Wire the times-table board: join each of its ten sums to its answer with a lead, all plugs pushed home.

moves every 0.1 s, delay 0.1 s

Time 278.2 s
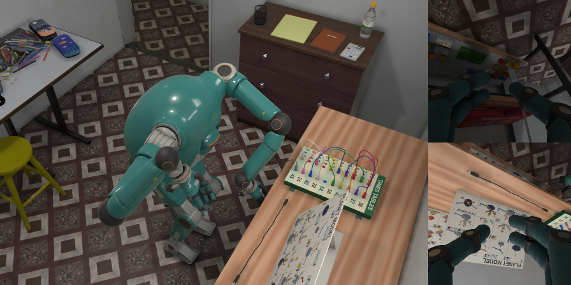C547 R500779452550587496499505600022t500480645i512519646m488519646e422786447 L568911554556581517498481598022t500520645i512481647m488481647e573804569

L504506507499500499500e506511511
L501501502
hold
L500500500
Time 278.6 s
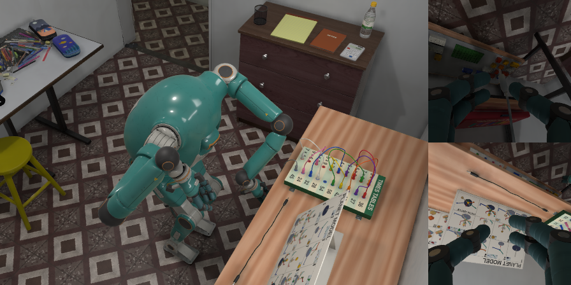C547 R500779452550587496499505600022t500480645i512519646m488519646e422786447 L570915558557580516498482598022t500520645i512481647m488481647e576809574

L501501500
L506506502
L510511505
L511511506e504508509
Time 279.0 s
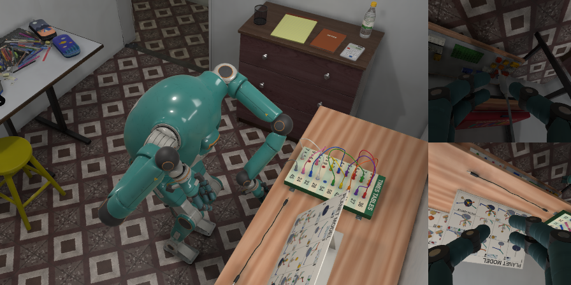C547 R500779452550587496499505600022t500480645i512519646m488519646e422786447 L572917559558580516498482598022t500520645i512481647m488481647e576810574

L511508506e506508512
L509505505e506506512
L507502503t500497501i500504500m500505500e505504510
L505501502t500496501i500505500e504502506
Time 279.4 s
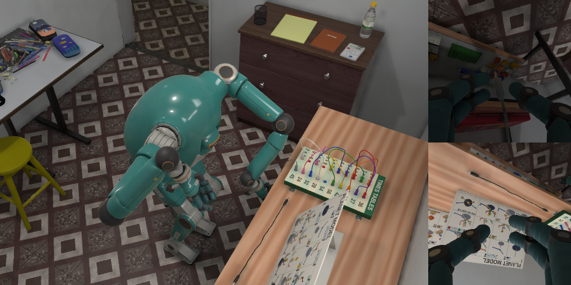C547 R500779452550587496499505600022t500480645i512519646m488519646e422786447 L576920561557580516498482598022t500520645i512481647m488481647e578813579

Lt500495500i500505500m500505500e502501503
L501500501t500494500i500505500m500506500
Lt500494500i500505500m500505500
Lt500495500i500505500m500506500
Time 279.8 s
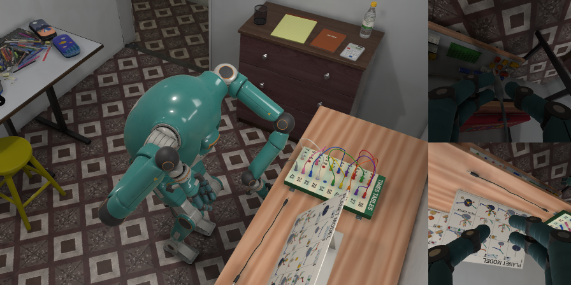C547 R500779452550587496499505600022t500480645i512519646m488519646e422786447 L577920562557580516498482598010t500514646i512487647m488488647e580813581

Lt500494500i500506500m500506500
Lt500499500i500506500m500501500
Li500506500
Lt500492497i500504498m500508497
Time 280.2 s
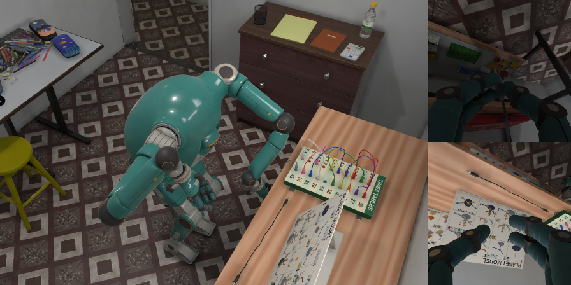C547 R500779452550587496499505600022t500480645i512519646m488519646e422786447 L577920562557580516498482598003t500511647i512493647m488489648e580813581

Lt500486493i500507495m500513494
Lt500482491i500509494m500517493
Lm500516493
Lt500485492
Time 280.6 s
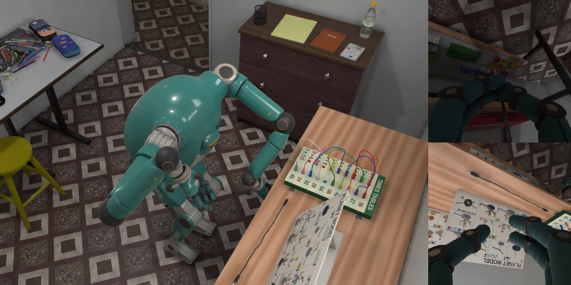C547 R500779452550587496499505600022t500480645i512519646m488519646e422786447 L577920562557580516498482598000t500506644i512499643m488490647e580813581

Lt500488494i500504498m500515494
L497496499t500492497i500501500m500511496
L489486496t500492496m500511495
L480472493m500512495
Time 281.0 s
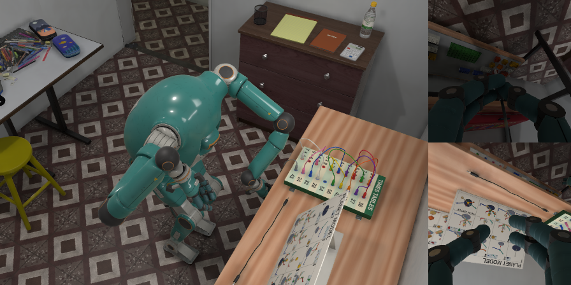C547 R500779452550587496499505600022t500480645i512519646m488519646e422786447 L576919562557580516498482598000t500506645i512498644m488490648e580813580

L473454489t500491496i500503499
L471440486t500490495
L475434485t500488494i500505498m500515494
L480432486499498500500t500485492i500507496m500517492
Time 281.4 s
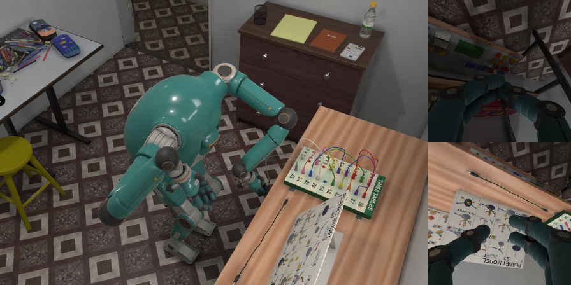C547 R500779452550587496499505600022t500480645i512519646m488519646e422786447 L564897556557580515498483598000t500506645i512498644m488490648e580801575

L484431486494492501500t500483491i500509496m500519492
L488431486489486502500t500481489i500510495m500520490
L492432486484480503500t500480488i500511494m500522489
L495433486480475504500
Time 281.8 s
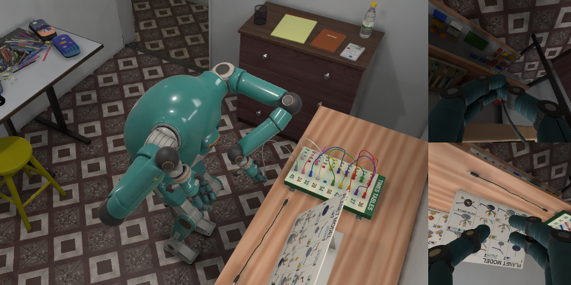C547 R500779452550587496499505600022t500480645i512519646m488519646e422786447 L558867550553584513484495599000t500505644i512500644m488491648e581781575

L498435486479472505500t500480488i500511494
L501437486479471506500
L504439486480469507500
L507441485480467508500
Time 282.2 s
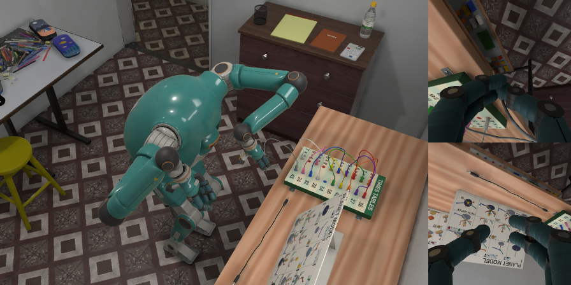C547 R500779452550587496499505600022t500480645i512519646m488519646e422786447 L557838544542591505444521580000t500505644i512500643m488491648e586764587

L511442485481466509500
L515444485482466510500e502477531
L520447485483466511500t500481489i500510495m500520490e500480528
L527451485485465512500t500485492i500506497m500517492
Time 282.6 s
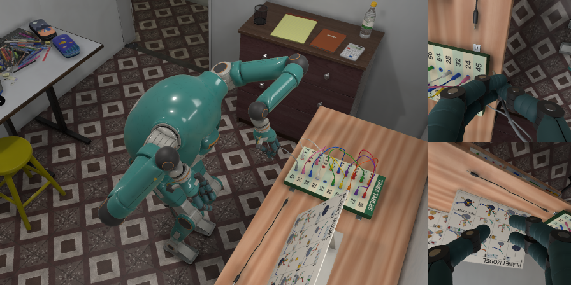C547 R500779452550587496499505600022t500480645i512519646m488519646e422786447 L561816538529596498413527541000t500505644i512500643m488491648e588753601

L535457485486464512500t500490495i500503499m500514494
L541463485487464513500m500513494
L547470489489464515500t500487493i500505497m500515493
L553477495490464515500t500485492i500508496m500517492
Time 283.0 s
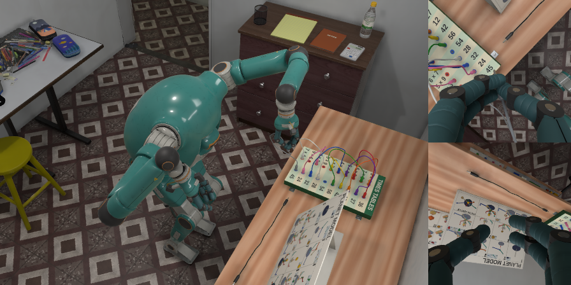C547 R500779452550587496499505600022t500480645i512519646m488519646e422786447 L577795531511598486403508477000t500505644i512499644m488491648e589749610

L556484503492464516500t500483490i500509495m500519491
L555490512493465517500t500481489i500511495m500521490e504505518
L553494523494465518500t500480488i500511494m500521489
L551496532496465518500
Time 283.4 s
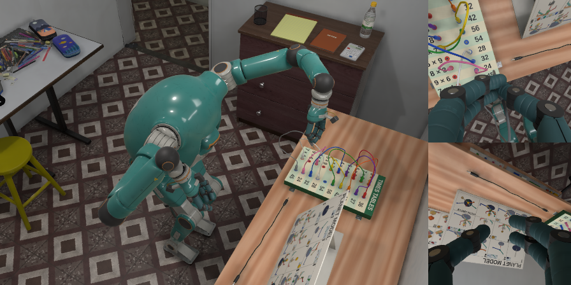C547 R500779452550587496499505600022t500480645i512519646m488519646e422786447 L601788533496597477431480430000t500505644i512500643m488492648e591752617

L548500538498466519500t500484491i500508496m500518491
L544504542499467520500t500489495i500503499m500513494
L542510545500468520500t500492496i500501500m500511495
L540517546501470520500
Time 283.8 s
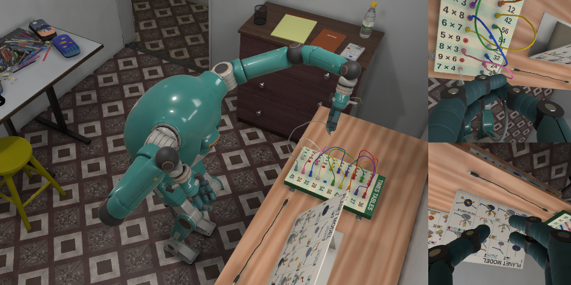C547 R500779452550587496499505600022t500480645i512519646m488519646e422786447 L622789550481593468484465408000t500505644i512500644m488492647e593757627

L537527546502472519500t500491496
L533538542503474518500m500512495
L525551534504477518500
L515561521503483514500e504527507
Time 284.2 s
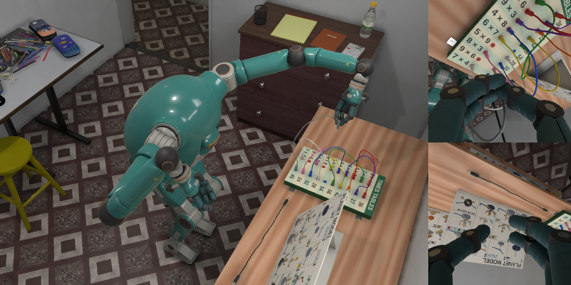C547 R500779452550587496499505600022t500480645i512519646m488519646e422786447 L637803569470586460533470410000t500505645i512499644m488491648e594765635

L502565501502491507500e503526507
L489561482501497502500e502521504
L476550463e502516498
L472535457t500489494i500505498m500514494e503512492
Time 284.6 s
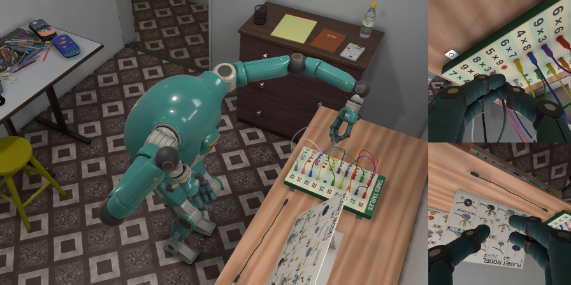C547 R500779452550587496499505600022t500480645i512519646m488519646e422786447 L636830567466584458547477415000t500505645i512499644m488491648e596776637

L478521466t500486493i500507497m500516493
L487509480
L494503492t500489494i500504498m500514494
Lt500491496i500502499m500512495
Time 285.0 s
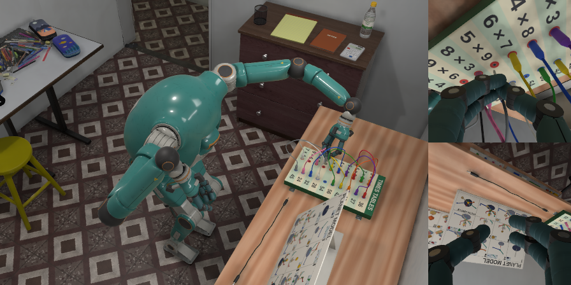C547 R500779452550587496499505600022t500480645i512519646m488519646e422786447 L627838554466584458546477415000t500505644i512500644m488491648e597780634

hold
hold
hold
hold
L502503500498500501500
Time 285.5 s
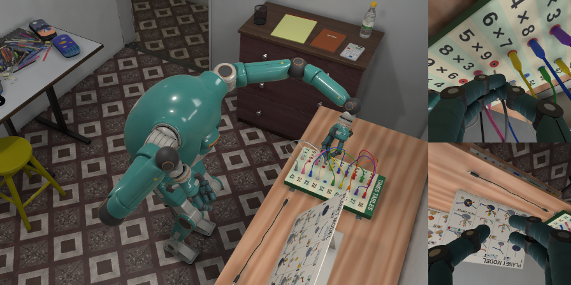C547 R500779452550587496499505600022t500480645i512519646m488519646e422786447 L627838554466584458546476415000t500505645i512499644m488491648e597780634

L503507500496500502500
L502508500496500501500
L500506500
L498505499
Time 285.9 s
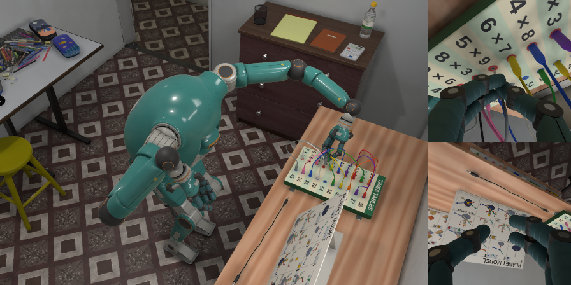C547 R500779452550587496499505600022t500480645i512519646m488519646e422786447 L628841554465582454547473416000t500505645i512499644m488491648e597783634

L497505498
L499506499
L500505500
L500503500
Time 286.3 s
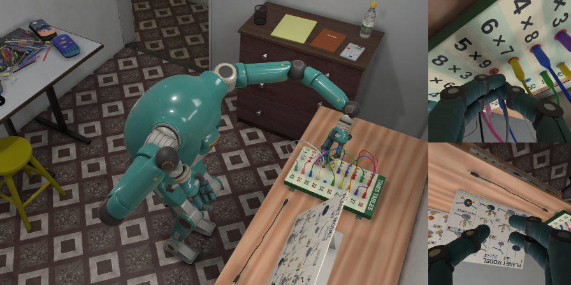C547 R500779452550587496499505600022t500480645i512519646m488519646e422786447 L627843554465582454547473416000t500505645i512499644m488491648e597784635

hold
hold
L500505501500500501500
L500509501
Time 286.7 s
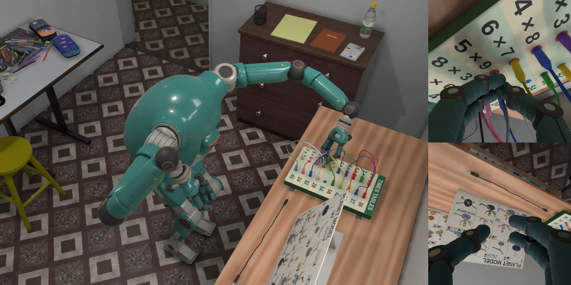C547 R500779452550587496499505600022t500480645i512519646m488519646e422786447 L627843554465582454547473416000t500505645i512499644m488491648e597784635

L499511501501500501500
L499513502502500500500t500488494i500505498m500514494
L499512502502500500500t500486493i500507497m500516493
L498512502t500484491i500509496m500517492
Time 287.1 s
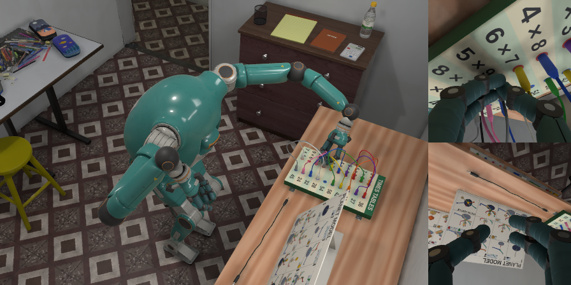C547 R499779452550587496499505600022t500480645i512519646m488519646e422786447 L627846554464582455547474416000t500505645i512499644m488492647e597786634

L498512502502500501500t500481489i500510495m500518492
Lt500479487i500511494m500519491
L498510501t500478486i500511493m500520490
Lt500478487
L498509501t500483491i500508496m500515493
L499505501501500500500t500494497i500502499m500505498
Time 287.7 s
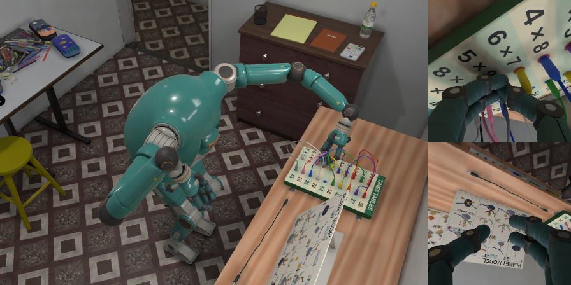C547 R499779452550587496499505600022t500480645i512519646m488519646e422786447 L627847554464581455548474416000t500506645i512502643m488494646e597786634

L500500500500500500500t500501500i500499501m500499500
L500499500t500502500i500498500m500498500
L501499499t500503500i500497500m500497500
L501499500t500504500i500495500m500496500
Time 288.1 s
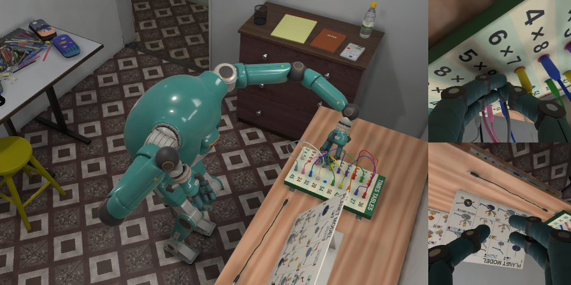C547 R500779452550587496499505600022t500480645i512519646m488519646e422786447 L627847555464581454548474416000t500507645i512500644m488492647e597786635

L501498501t500512501i500486502m500489500
L503495504i500484502
L505492507i500487502m500493500
L507490509i500492501
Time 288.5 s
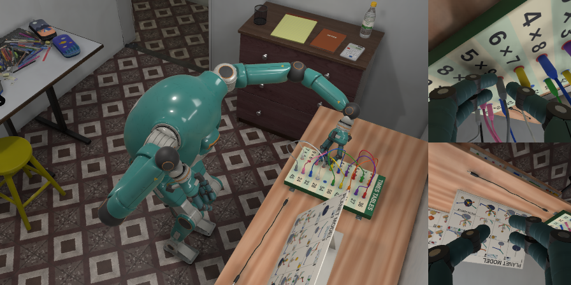C547 R500779452550587496499505600022t500480645i512519646m488519646e422786447 L628845556464581455548474416016t500518646i512487645m488483647e597786635

L508489510t500503500i500494501m500497500
L509488510t500511500i500488501m500489500
L508489510t500519500i500480501m500481500
L507490509t500525500i500475500m500475500
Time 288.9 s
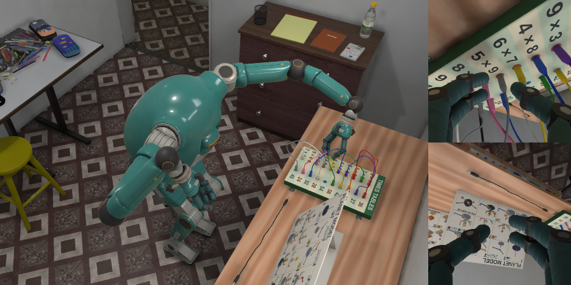C547 R500779452550587496499505600022t500480645i512519646m488519646e422786447 L632840560464581454548474416032t500525646i512477647m488476647e597784636

L506492508t500521500i500479500m500480500
L504494506
L504495505
L504495504
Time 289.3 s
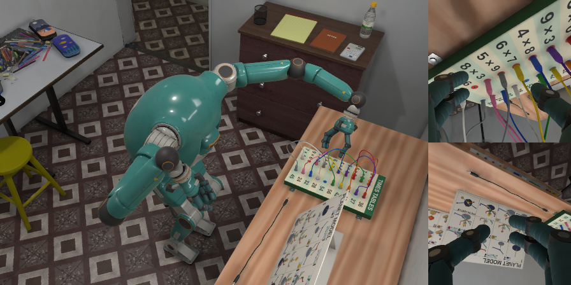C547 R500779452550587496499505600022t500480645i512519646m488519646e422786447 L634837563464581455548474416078t500548646i512454647m488454647e596782636

L503496504
L502497503m500499500
L502497503
L502497502
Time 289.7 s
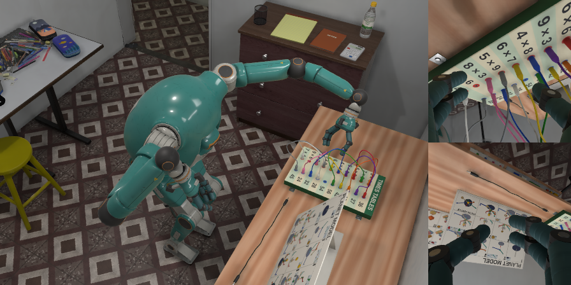C547 R500779452550587496499505600022t500480645i512519646m488519646e422786447 L635835565464581455548475416080t500549646i512453647m488453647e596782636

L502497502
L501498502
L502498502
L504495504
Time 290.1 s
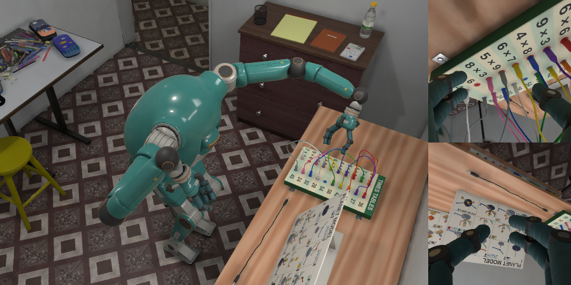C547 R500779452550587496499505600022t500480645i512519646m488519646e422786447 L636834566464581455548475416080t500549646i512453647m488452647e596781636

L505492507
L507490510
L509487512
L510485513
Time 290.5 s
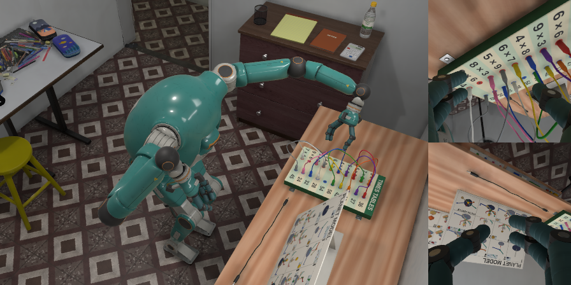C547 R500779452550587496499505600022t500480645i512519646m488519646e422786447 L639830569464581455548474416080t500549646i512453647m488452647e596780636

L511485514
L510486512
L509488510
L506492508
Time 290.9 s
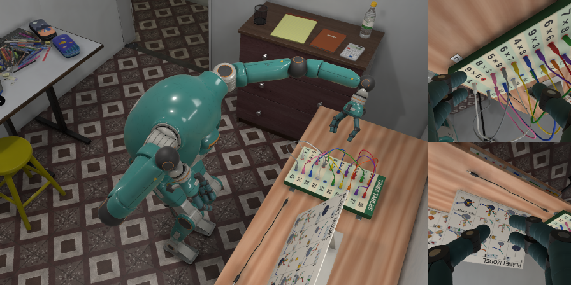C547 R500779452550587496499505600022t500480645i512519646m488519646e422786447 L644823575464581454548474416080t500549646i512453647m488452647e597778634

L504494506
hold
hold
hold
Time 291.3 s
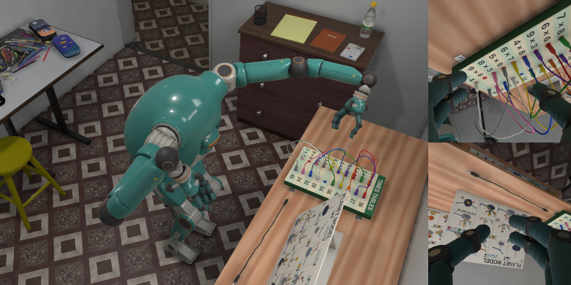C547 R500779452550587496499505600022t500480645i512519646m488519646e422786447 L645821577464581455548474416080t500549646i512453647m488452647e597777632

hold
L498490499501500500500t500496500i500503500m500503500
L496478497503500499500t500488500i500511500m500511500
L492464495507500496500i500511500m500511500
L488454492511500493500t500491500i500512500m500512500
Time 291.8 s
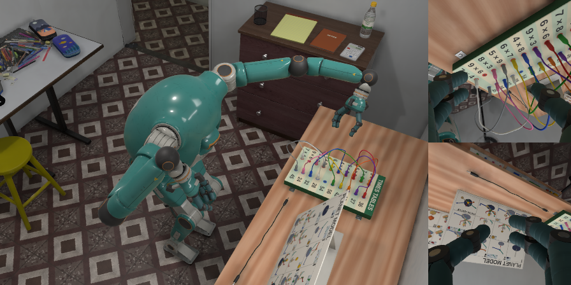C547 R500779452550587496499505600022t500480645i512519646m488519646e422786447 L644817576464583456548476415073t500545646i512456647m488455647e596775632

L480453488514500492500t500489500i500512500m500512500e492462500
L474460485515500492500t500488500i500512500m500512500e491465499
L477473487512500493500t500488500i500513500m500513500e494479499
L485486491507500496500t500497499i500502499m500502499e497489498
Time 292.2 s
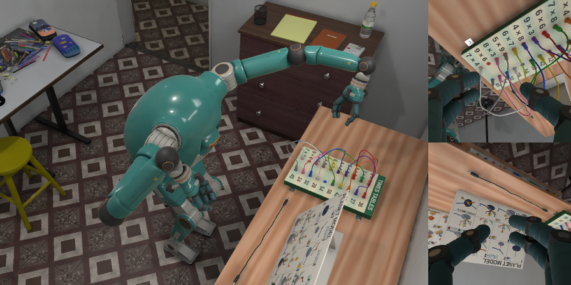C547 R500779452550587496499505600022t500480645i512519646m488519646e422786447 L636798572475593474546487412045t500531646i512470647m488470647e593760632

L493496496503500498500t500492497i500507498m500507498
Lt500496500i500504500m500504500
hold
Lt500497501i500503501m500503501
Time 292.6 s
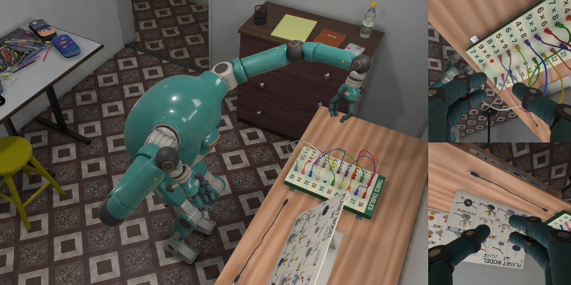C547 R500779452550587496499505600022t500480645i512519646m488519646e422786447 L632794570479596480545491411028t500523644i512478646m488478646e592757632

Lt500492498i500506498m500506498
Lt500499500i500501500m500501500 B500499500
B502494500
Lt500502501m500499501 B505488500
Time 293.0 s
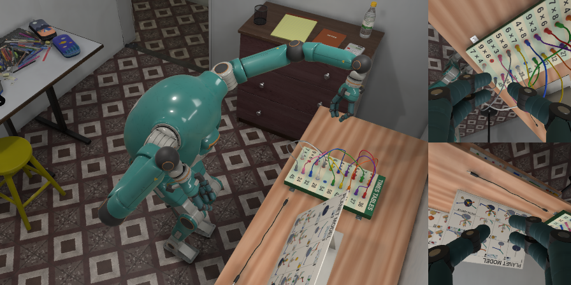C547 R500779452550587496499505600022t500480645i512519646m488519646e422786447 L632794570479596480545491411018t500518644i512483646m488482646e592757632

B507481500
B509476500
B510472500
B512469500
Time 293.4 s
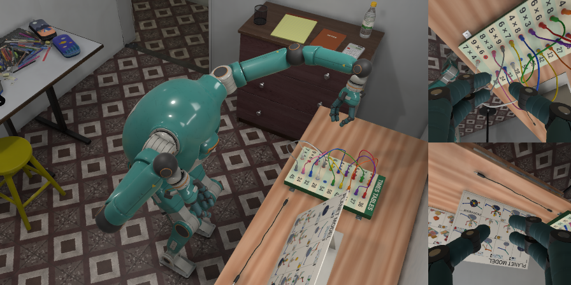C547 R498779444550587496499505600022t500480645i512519646m488519646e421786439 L631794562479596480545491411022t500520645i512481647m488481647e591757624

B512466500
B513465500
B513466500
B512468500
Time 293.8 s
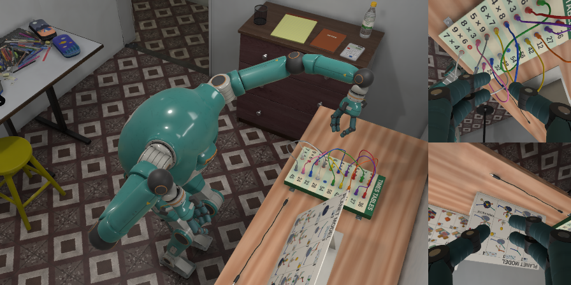C547 R496779429550587496499505600022t500480645i512519646m488519646e419786424 L629794546479596480545491411022t500520645i512481647m488481647e588757609

B510471500
B509474500
B508479499
B506484499
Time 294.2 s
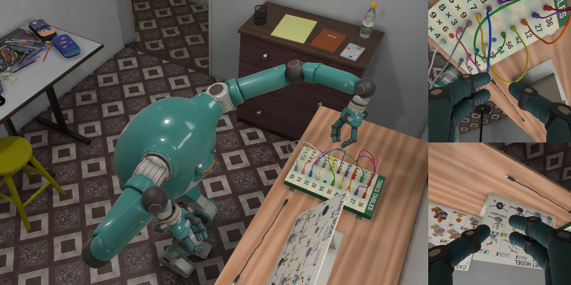C547 R494779415550587496499505600022t500480645i512519646m488519646e417786410 L626794532479596480545491411022t500520645i512481647m488481647e586757595

B504490500
hold
hold
hold
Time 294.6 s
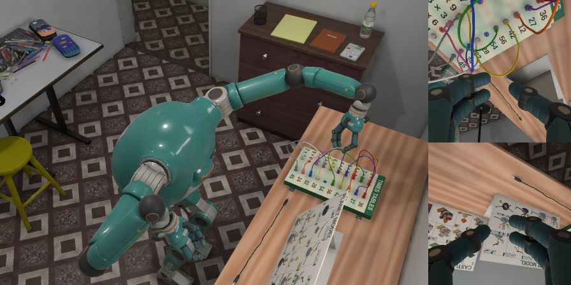C547 R493780409550587497499504600022t500480645i512519646m488519646e416786405 L626794527479596480545491411022t500520645i512481647m488481647e586757590

L489496494504500497500 B500499500
L476492485510500494500
L460490475517500490500
L448493469522500487500
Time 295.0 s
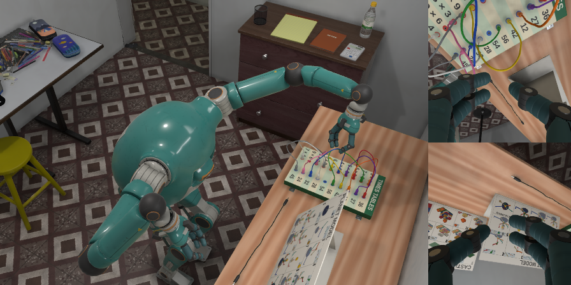C547 R493779410550587496499505600022t500480645i512519646m488519646e416786405 L621792524484598487545495411022t500520645i512481647m488481647e585754589

L443499468525500486500
L443508467525500486500e484473447
L447520468525499485500e480478439
L451530471525499485500e476487432
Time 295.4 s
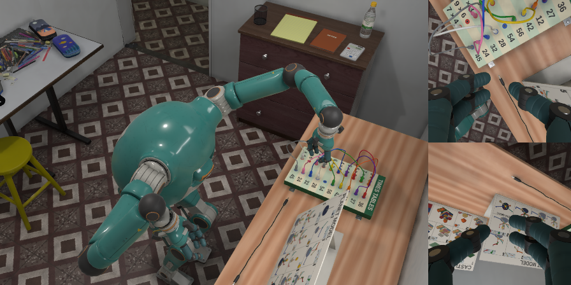C547 R493779410550587496499505600022t500480645i512519646m488519646e416786405 L597792511505597522546517413022t500520645i512481647m488481647e580744572

L460544476524500486500e475500430
L470555481523500486500e472511431
L479563487522500487500e473526434
L485566491520500488500e471537437
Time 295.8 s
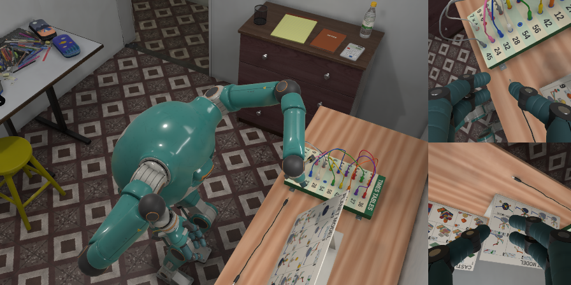C547 R493779409550587496499505600022t500480645i512519646m488519646e416786405 L580810502526579556553536423022t500520645i512481647m488481647e569743542

L491568495517500490500e476548448
L494565497513501492500e483555461
L497549500507501495500e491543477
L499530502502500498500
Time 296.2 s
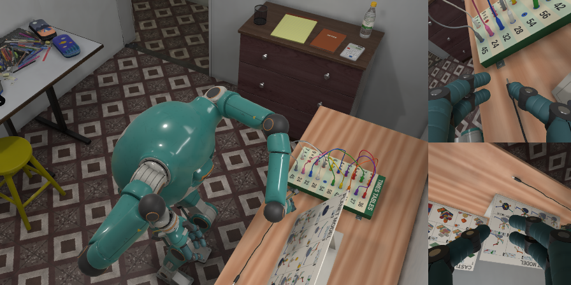C547 R493779409550587496499505600022t500480645i512519646m488519646e416786405 L576839499537556574560546435022t500520645i512481647m488481647e558764519

L500513502
hold
hold
hold
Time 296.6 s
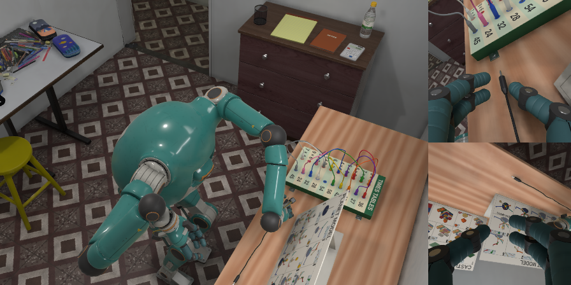C547 R493779410550587496499505600022t500480645i512519646m488519646e416786405 L575847500538554575561546436022t500520645i512481647m488481647e557770516

hold
hold
L501500499
hold
hold
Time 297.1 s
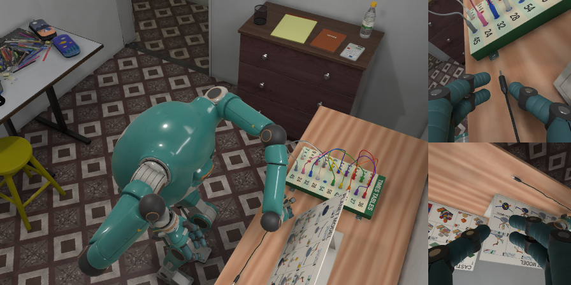C547 R493779409550587496499505600022t500480645i512519646m488519646e416786405 L576847500538554575561546435022t500520645i512481647m488481647e558770516

hold
L502504505t500498499i500502499m500502499
L504509510500501500500t500493498i500506498m500506498
L505511511t500498499i500502499m500502499
